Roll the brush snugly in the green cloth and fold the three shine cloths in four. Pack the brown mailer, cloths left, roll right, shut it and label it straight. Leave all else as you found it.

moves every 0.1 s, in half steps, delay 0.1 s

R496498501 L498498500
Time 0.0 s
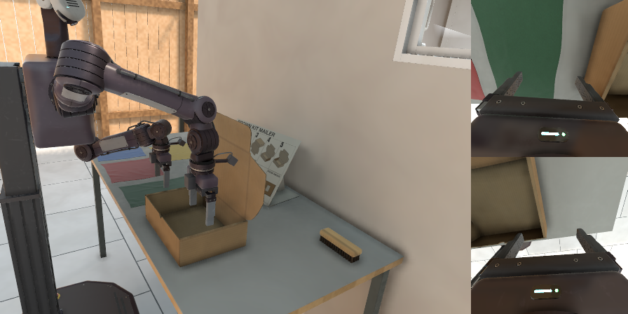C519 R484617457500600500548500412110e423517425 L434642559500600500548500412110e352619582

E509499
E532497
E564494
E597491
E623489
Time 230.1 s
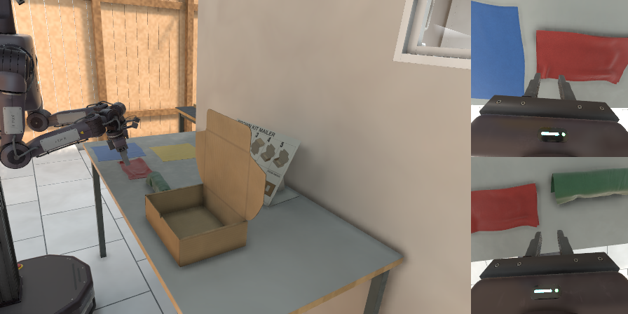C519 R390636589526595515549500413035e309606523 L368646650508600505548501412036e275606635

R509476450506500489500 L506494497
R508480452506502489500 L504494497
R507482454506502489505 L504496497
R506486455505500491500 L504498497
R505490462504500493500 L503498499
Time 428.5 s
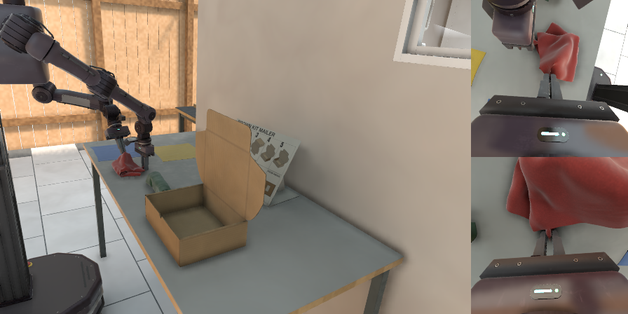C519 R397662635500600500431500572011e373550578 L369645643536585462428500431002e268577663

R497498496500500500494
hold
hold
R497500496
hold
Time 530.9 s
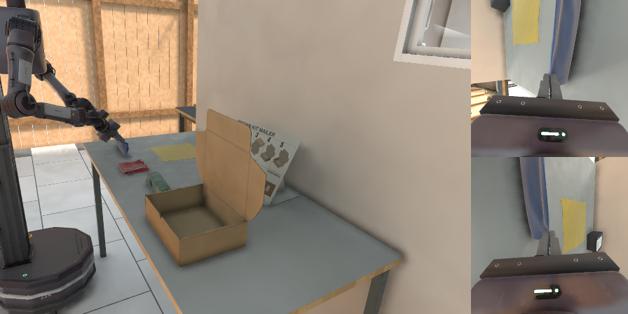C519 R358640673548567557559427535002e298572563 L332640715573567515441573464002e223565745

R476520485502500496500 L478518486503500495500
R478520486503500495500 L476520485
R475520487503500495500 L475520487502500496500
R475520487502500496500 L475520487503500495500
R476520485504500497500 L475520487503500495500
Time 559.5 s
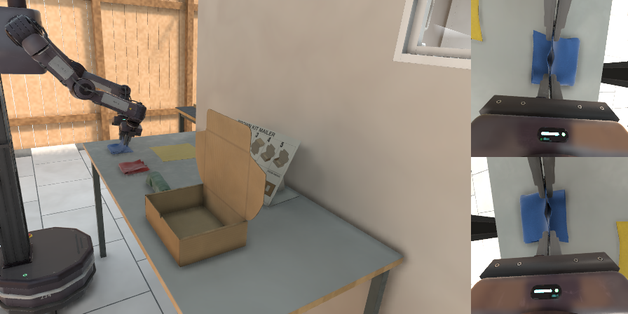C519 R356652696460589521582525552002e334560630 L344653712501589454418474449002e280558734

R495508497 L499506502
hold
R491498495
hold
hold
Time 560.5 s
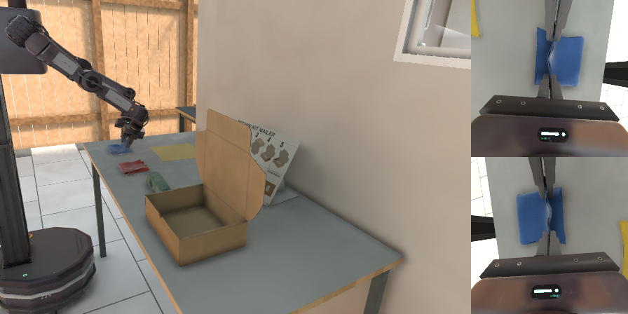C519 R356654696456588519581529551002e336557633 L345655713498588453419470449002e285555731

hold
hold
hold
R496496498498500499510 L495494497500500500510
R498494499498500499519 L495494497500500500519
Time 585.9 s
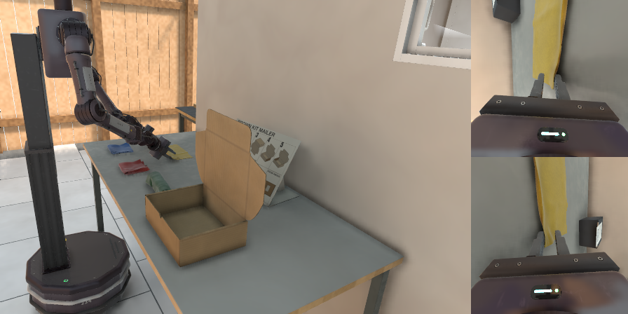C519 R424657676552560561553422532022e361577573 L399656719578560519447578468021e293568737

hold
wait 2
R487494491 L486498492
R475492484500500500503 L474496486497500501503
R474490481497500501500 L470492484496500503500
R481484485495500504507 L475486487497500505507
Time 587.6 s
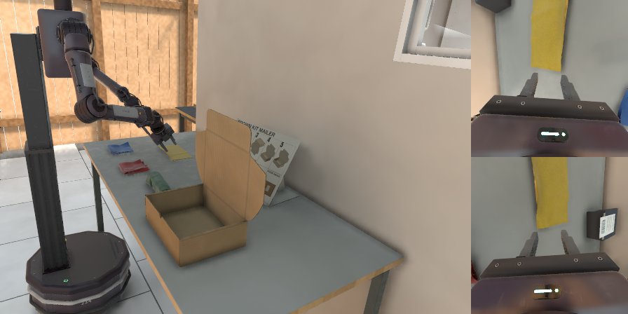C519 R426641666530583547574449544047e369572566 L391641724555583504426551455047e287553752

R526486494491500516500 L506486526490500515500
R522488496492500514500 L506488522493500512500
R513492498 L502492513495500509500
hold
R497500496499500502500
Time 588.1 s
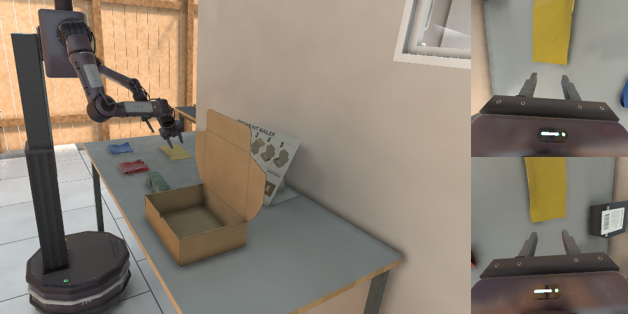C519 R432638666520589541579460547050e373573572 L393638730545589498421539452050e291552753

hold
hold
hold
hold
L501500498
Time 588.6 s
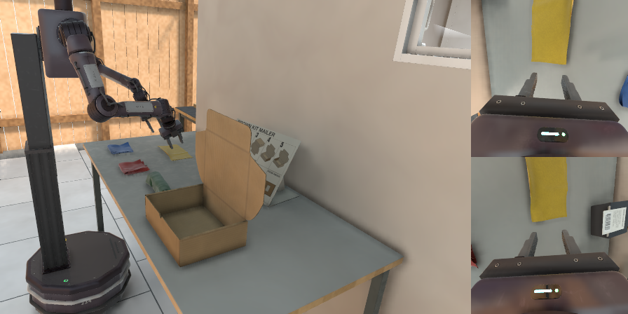C519 R432638666520589541579461547050e374573573 L393638730545589498421539452050e291552753

R498498499
hold
hold
L505500496498494504503
L511500492494486506506
L515500490492482507500
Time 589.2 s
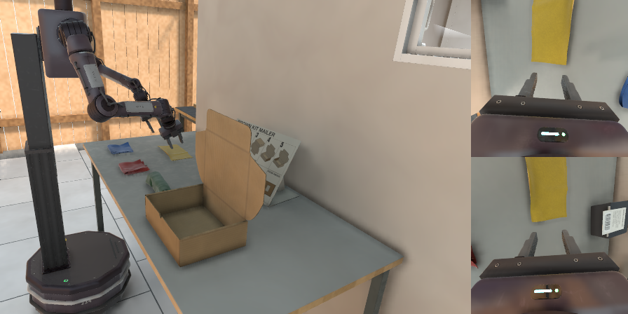C519 R431638666520589541579461547050e374573573 L394638729544590498422537449050e294553752

L515500490493482508508
L516500491493482510500
L517500489491480509504
L516500488491478509500
L517502486490476510504
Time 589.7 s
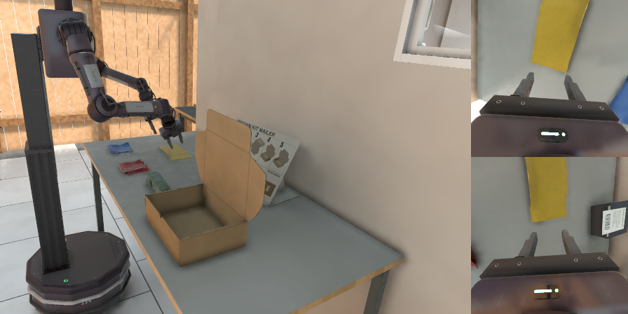C519 R432638666520589541579461547050e374573573 L399639727537593498431526433062e302557748

L519502485489476512500
L519502485489474512504
L520504484489474512500
L518504483489474512505
L518502483487472511500
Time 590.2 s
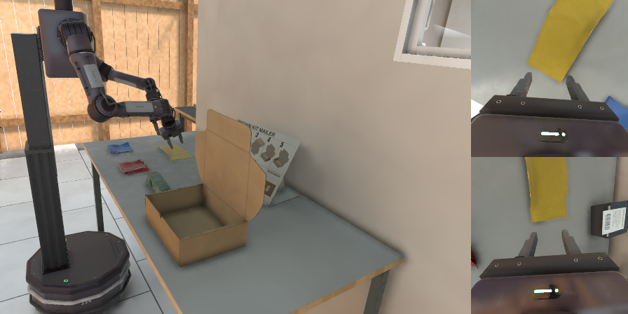C519 R432638666520589541579461547050e374573573 L404640723526596496447511416075e313560741

L517504482487472511505
L518506480489472512500
L519504478489470512504
L519504478494468511500
L519504478500466509505
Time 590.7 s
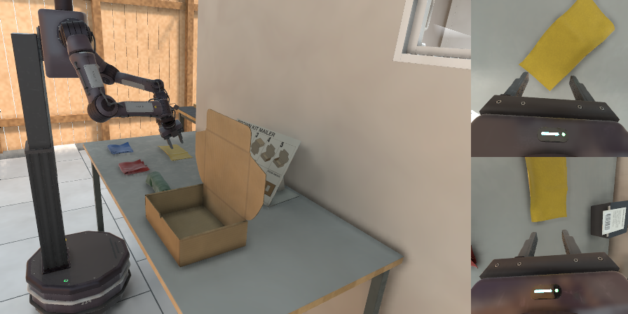C519 R432638666520589541579461547050e374573573 L410642718517598491473496404084e324561732

L521504477501466507500
L522506476501468507505
L523506474501468507500
L521508473502466508504
L520508476502468508500
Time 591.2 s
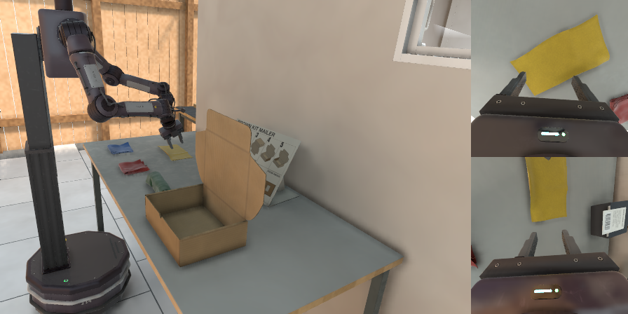C519 R432638665520589541579461547050e374573573 L417644711511599496505495400098e334561722

L517508477501470507505
L513510480501470507500
L510512482501470507503
L507512488502472505500
L505512491502474505503
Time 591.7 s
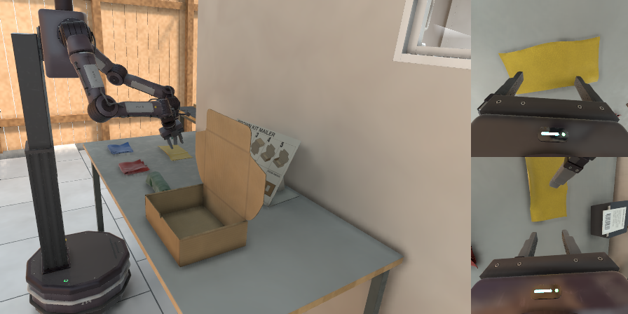C519 R432638665520589541579461547050e374573573 L421648705504600499534498406106e343557713

L501514494502476505500e530476473
L497518496500478504500e528476474
L497526501
L496536500500496500500
L497538501e522482464
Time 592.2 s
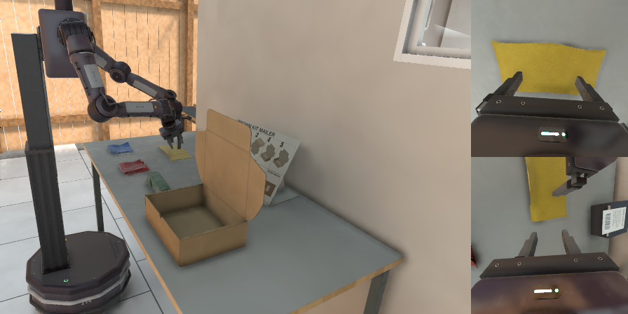C519 R432638665520589541579461547050e373573573 L423654704500600500550500413109e350552705

L496532500
L491520500
L491504500
hold
hold
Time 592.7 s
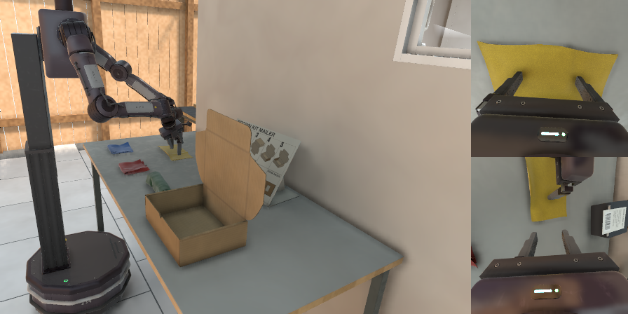C519 R432638665520589541579461547050e373573573 L423661704500600500550500414109e351551701

hold
hold
L493496501
L493498501
L493502501
L494502499
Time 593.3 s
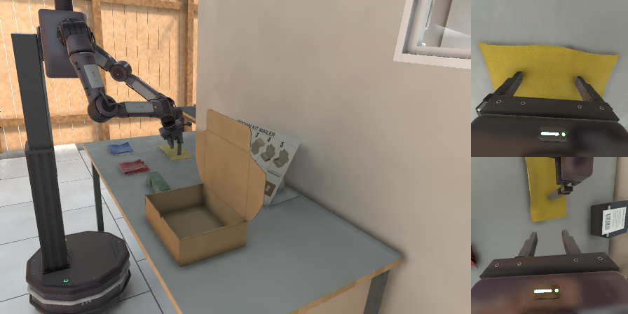C519 R432638665520589541579461547050e373573573 L423661704500600500550500414109e351552700

L491500500
L491500500
hold
hold
hold
L488500501500504500500
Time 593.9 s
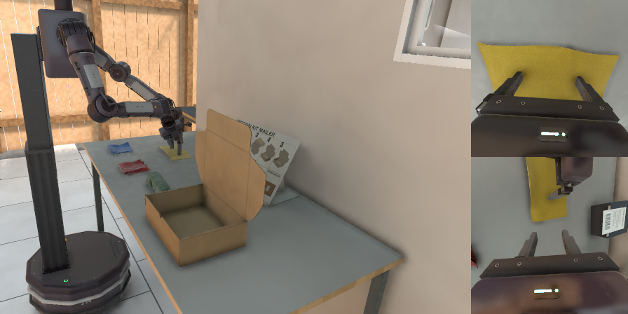C519 R432638665520589541579461547050e374573573 L423661704500600500550500414109e351552700

L480500503500512500500
L474500506500518500500
L469500506500520500500
L468500505500522500500
L468502505499522502500
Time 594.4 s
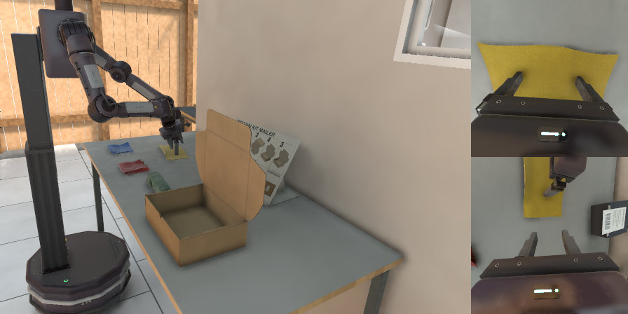C519 R432638665520589541579461547050e374573573 L419661705501600500536500407109e348554705

L470502502501524503500
L473502499501524503500
L474502497499526502500
L477502497499528502500
L481502494500528500500
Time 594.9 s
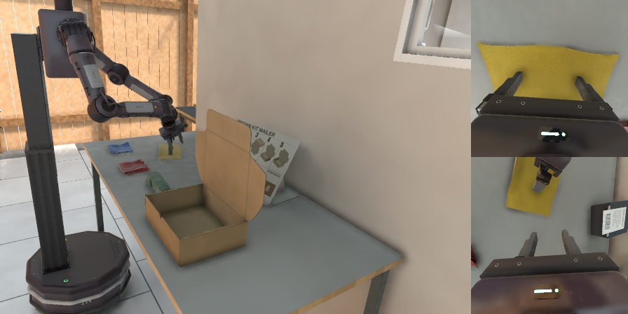C519 R432638665520589541579461547050e374573573 L415661705500600500514500401109e344557710

L482504490500530500500
L485504490501532503500
L486504488501532503500
L486502488500532500500
L486504488500532500500
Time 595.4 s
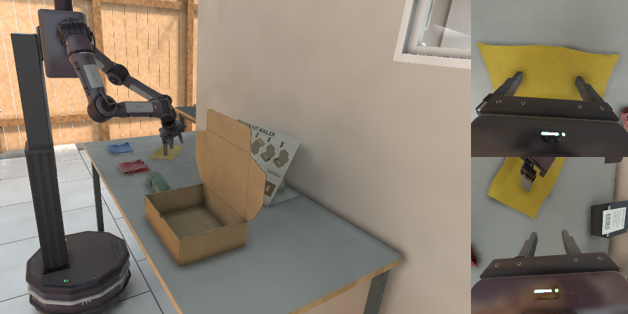C519 R432638665520589541579461547050e374573573 L413661702500600500485500401109e343558711

L486504488502534501500
L484504487502534501500
L484504487500534500500
L483504489500534500500
L482504490502536501500
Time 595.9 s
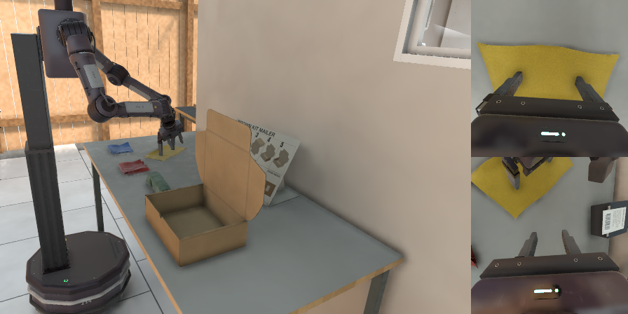C519 R432638665520589541579461547050e374573573 L411661699501600500459500409109e343558711

L482504490502536501500
L481504492502534501500
L481504492502532501500
L480504491502532501500
L480504491500534500500
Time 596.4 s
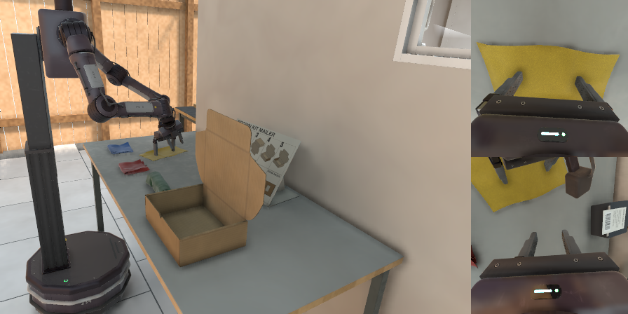C519 R432638665520589541579461547050e374573573 L408661696500600500430500428109e341559713

L478504490500534500500
L477504492502532501500
L475504491502524501500
L473506487500512500500
L467506485500506500500
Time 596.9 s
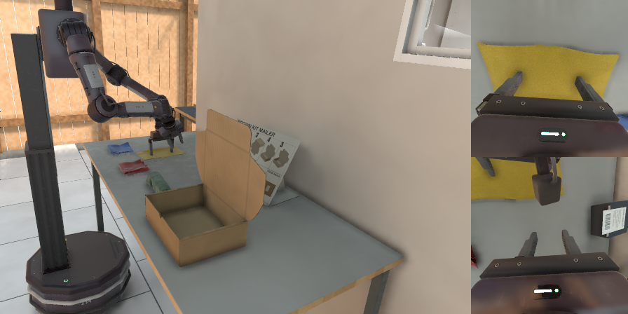C519 R432638665520589541579461547050e374573573 L404661693500600500416500446109e339560716

L464506483
L460506481
L460506481
L459506480
L459506480
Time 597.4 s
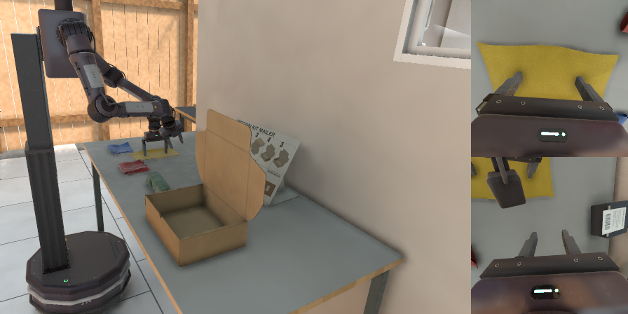C519 R432638665520589541579461547050e374573573 L396661687500600500415500447109e332564720

L459506483
L461506483
L468506487
L481506494
L489506499
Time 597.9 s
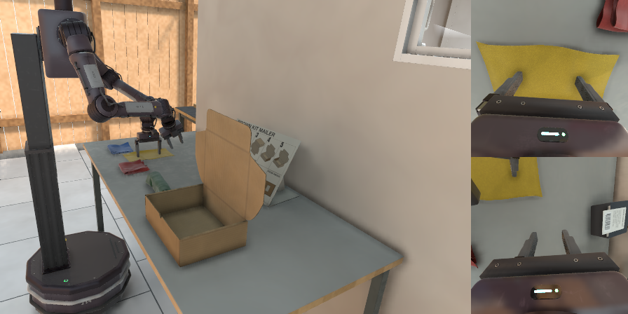C519 R432638665520589541579461547050e374573573 L389661684500600500415500447109e328566722

hold
hold
B496500500
B486499500
B471498500
B457497500
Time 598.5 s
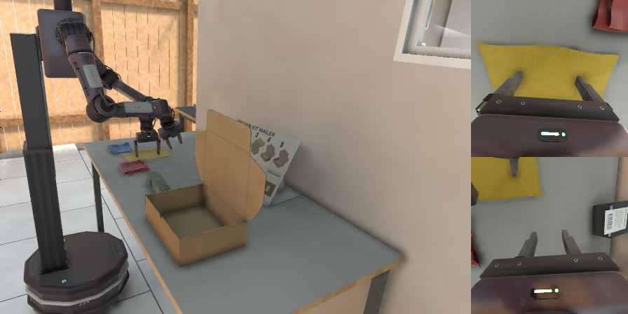C519 R428639663519589540579461548050e368573569 L386661681500600500415500447109e322566719

B448496500
B443495501
B444496501
B450497500
B461497500
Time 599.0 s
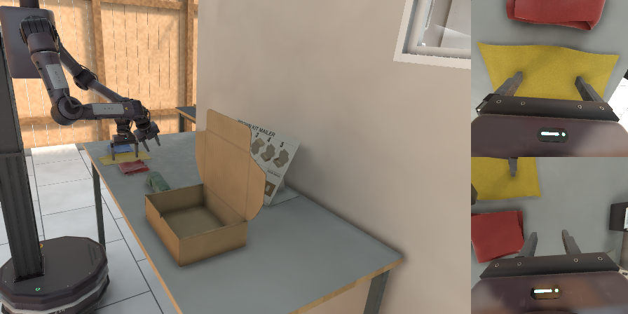C519 R401637646520589541579460547050e344573554 L358661664500600500415500447109e297566702

B474498500
B488499500
hold
hold
hold
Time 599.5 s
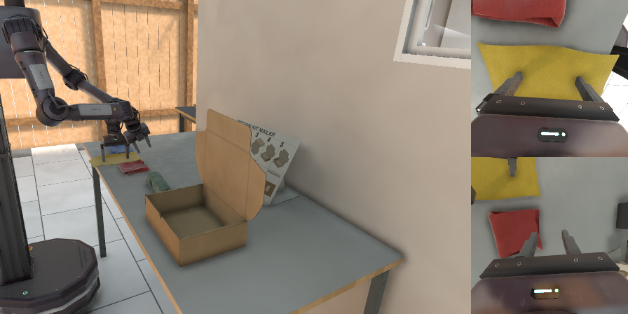C519 R396638643520589541579461548050e338573550 L353661660500600500415500447109e292566698

hold
hold
hold
L493506501
hold
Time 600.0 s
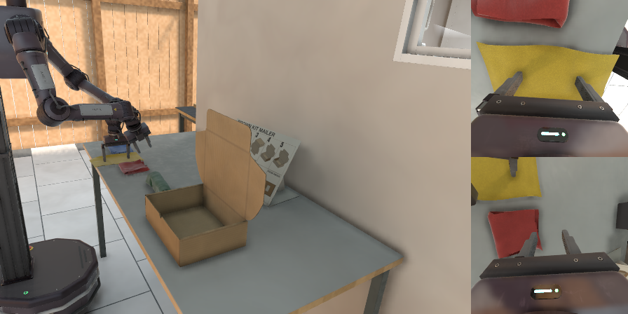C519 R396638642520589541579461547050e338573550 L353661660500600500415500447109e292566698

hold
L497498501500500500500
L494500499
L491504495
L489504494
L487504495
L485504494
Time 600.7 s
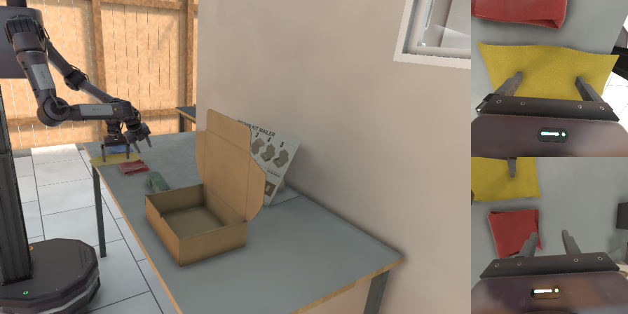C519 R396638643520589541579461548050e338573550 L352661660500600500415500447109e291566698

L485504494
hold
L491504500
hold
hold
R483498493 L493494501500500500497
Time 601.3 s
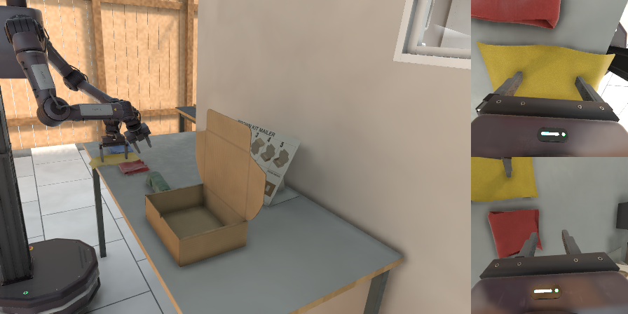C519 R396638642520589541579461548050e338573550 L351661659500600500415500447109e290567699

R469498485500500500503 L493482501500500500490
R463498480 L496474500500500500493
R460498481500500500504 L496472498501500498489
R460498481501500498500 L496476500500500496500
R459498480504498497505 L494480499500502491495
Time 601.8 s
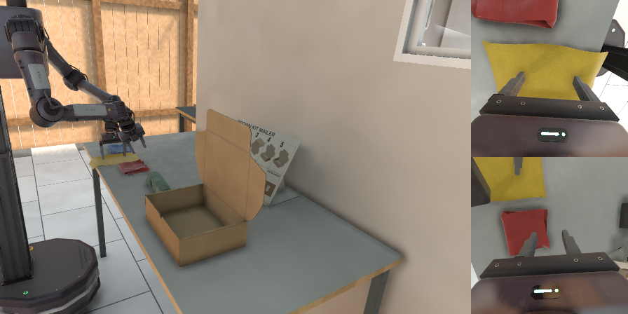C519 R388638638520589541579461547050e332572542 L350656658501600500415501447099e288567701

R453500481506498497500 L492480502501504485500
R449500486507498495500 L486480504502504480488
R443500487508496493500 L477482504502504476500
R439500490508496493503 L470482504501504473495
R436500492508498493500 L462482507501504473500
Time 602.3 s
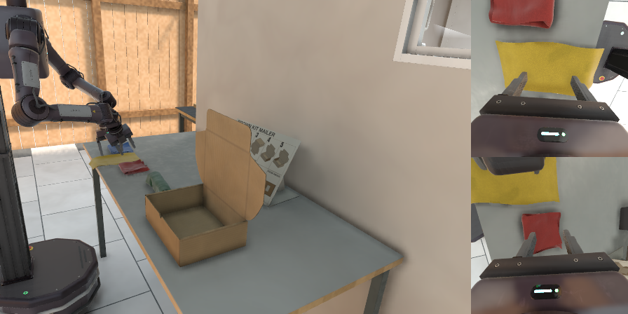C519 R374638633522585547576454547058e324568529 L347651659518598501415516450085e276565712

R433502493508498493500 L457482508501506473495
R432504495508496493500 L451482507501506473500
R431504497510496494503 L447482505501504473495
R432506499510496494500 L446484503502504471500
R434506500508496493500 L448486504500504470495
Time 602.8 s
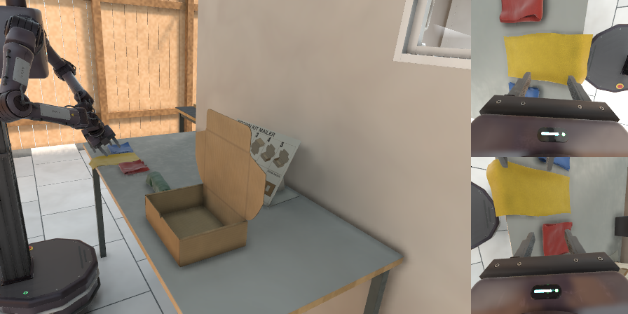C519 R356639632526580555572446545061e316563521 L334646660542591501419538454075e264555727

R436506500508496493500 L449486502500504470500
R438506501511498492500 L450488500502504471495
R441508500511498492500 L455490496502504471500e479518489
R445510497508496493504 L459490491503504470500e462532477
R450512496511496488500 L466496486507504470500e462544466
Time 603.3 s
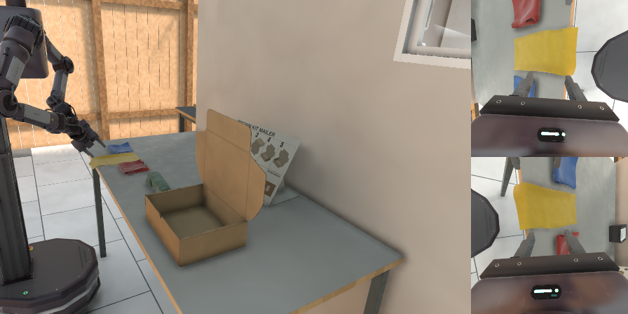C519 R339641632529573562566438542061e308561518 L320643660564577499430558458065e258555727

R455516496515498481506 L474504481511502472500e465554451
R460522494517500477500 L477516476514500471500e462560436
R463530493516500475508 L478528470515500472504e456562421
R464536494516500475500 L481536469516498475500e453558415
R471536495515500476500 L486538472516498475505e457550413
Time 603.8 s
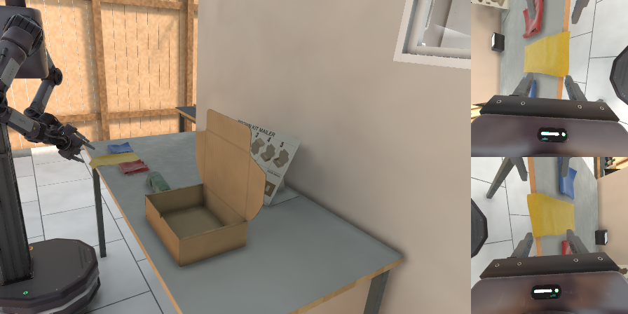C519 R328647631541557572552421533069e298563522 L313648654582557505448579467065e247571710

R482534499515500476500 L491536479515500476500e464538416
R489532503514500478500 L498534487514500478500e472530421
R499528506514500478500 L503532495513500480500e481524426
R504526509513500480500 L507528499513500480500e487520427
R508524511511500481500 L511524504512500482500e495516426
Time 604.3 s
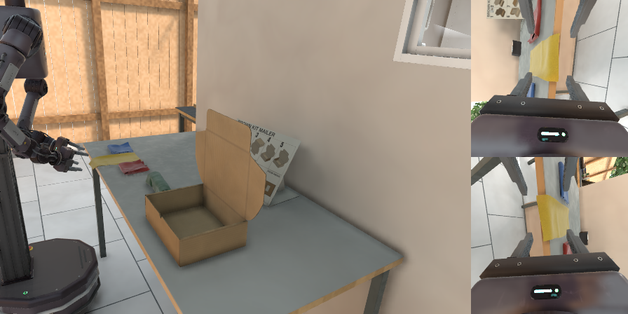C519 R325656631551536578533408521069e293570533 L312657650593536512467592479070e240579688

R510524510510500482500 L514524508511500483500e501514423
R515522510510500485500 L518522510511500483500e507512420
R517520511510502485500 L518520510510500485500e517510414
R510512507506500489500 L508514507
L501506503501500498500
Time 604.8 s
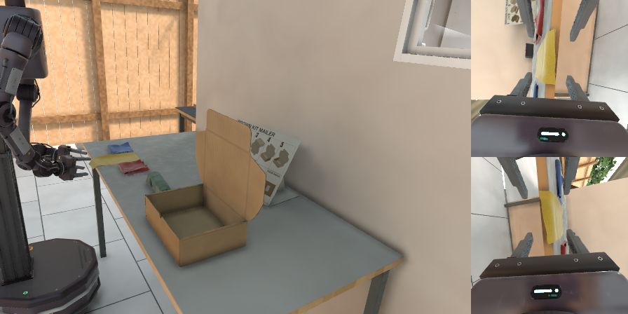C519 R328662634555519581518402511069e291576546 L317663651597520515482598489070e243581668

R500500500500500500500
hold
hold
hold
hold
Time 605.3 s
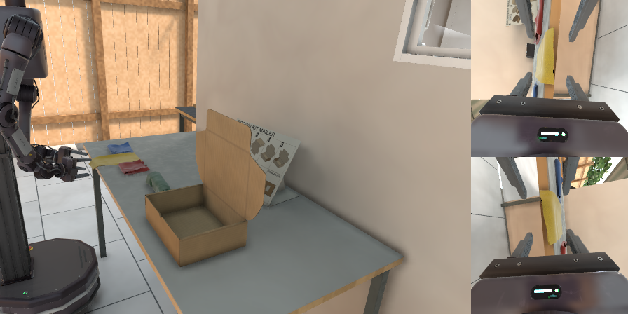C519 R328662635555519581518402511069e292576546 L317663652597519515482598489070e243581667

R500500500
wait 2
R507500504501500498500 L507498504502498496500
R514498508503500495497 L516496509504498493497
R519498511504500493500 L522494510506500494500e519500469
R521498511504500493500 L524496511506500494500e521498470
R521496511506500494500 L523496512504500493500e527498462
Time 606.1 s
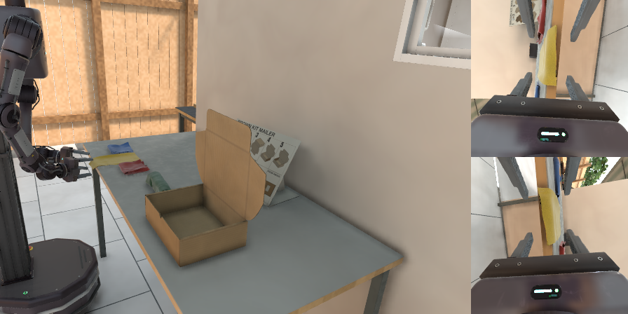C519 R332662636556515581514401509068e293578550 L321662654598515516486599492067e248581660

R516496509506500494500 L516496509504500493500e529498463
R509498505 Le517498477
L500500500
hold
hold
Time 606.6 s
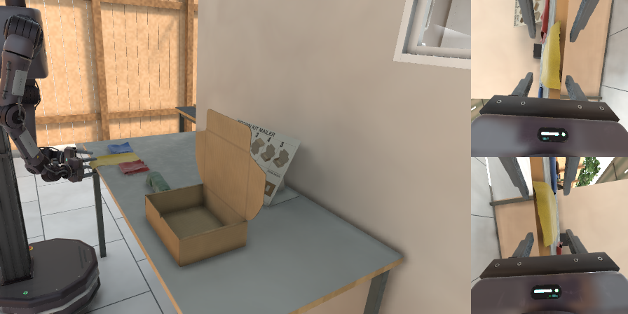C519 R335662638556511582510401506066e294579553 L324662655598511516490599494067e252581655

hold
hold
R498496499500500500497 L502496501500498500497e492502511
R498494499498500499494 L500492500
R498492499 L498492499
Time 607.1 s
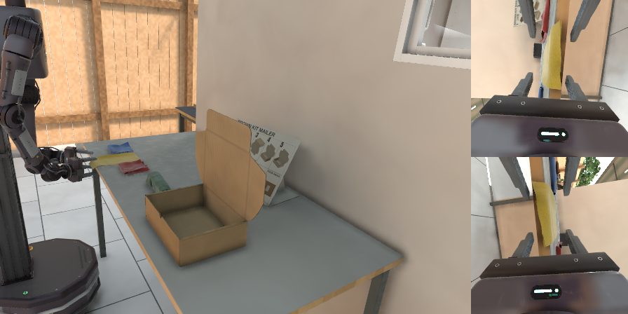C519 R335661638556511582510401507066e294578552 L324661655598511517490599494067e250581658

R496490498500500500487 L496492498
R495490497 L495490497
R493490496500500500491 L491490495500500500480
R491488495 L491490495e474498527
R491490495501500498492 L491490495500502500486e472498526
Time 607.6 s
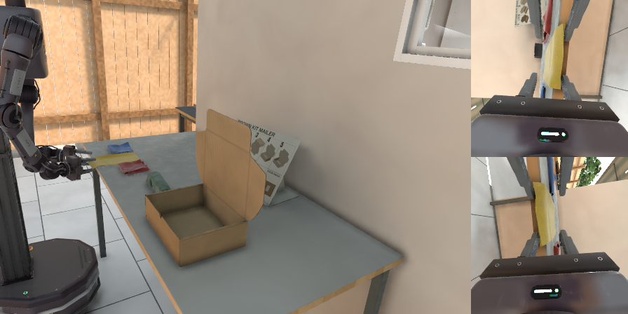C519 R333659637556512582510401507044e293577548 L322659654598511517490599494044e245582664

R496492498 L496490500
R504492502500500500495 L503492504500500500495
R507494504 L509496505
R509498505500500500497 L509498505500500500497e494498503
R508500507 L507500504e493498501
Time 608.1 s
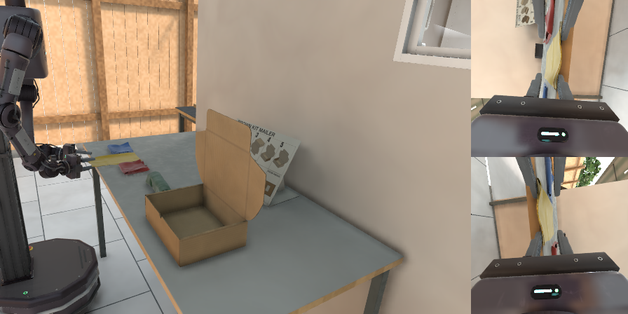C519 R334657637556511582510401507028e294577547 L323657655598511516489599494028e242581668

R506500506 L504500505e496500500
Le499500502
R502500501 L504500502
hold
hold
R502500501500500500486 L504500502500500500486
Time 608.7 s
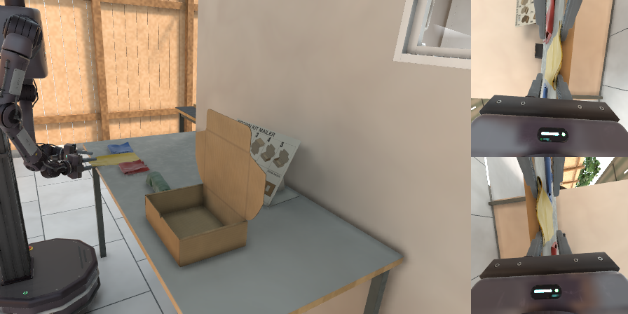C519 R335657638556511582510401507028e294577548 L324657655598512516489599494027e241581668

hold
hold
hold
R500500500
hold
R500500500500502500486 L502498501501500498486
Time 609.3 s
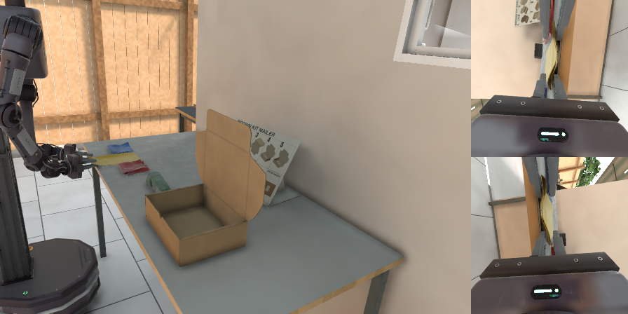C519 R335657638556511582510401507014e294577548 L324658655598512516489599493014e241581669

hold
hold
L500498500
hold
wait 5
R502492501497500505500 L502492501495500504500
